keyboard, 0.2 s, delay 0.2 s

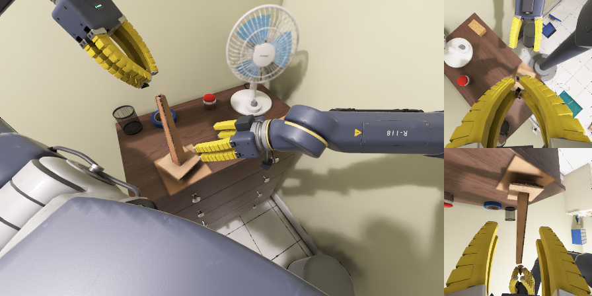R -33 343 296, -78 52 35, -46 -10 -88, 76. L -167 194 352, 50 86 -9, -17 0 -98, 7. Camera 528, 0 78 62, 100 0 0

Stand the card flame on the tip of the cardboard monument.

R> x1 L> d10 f7 s2 x1
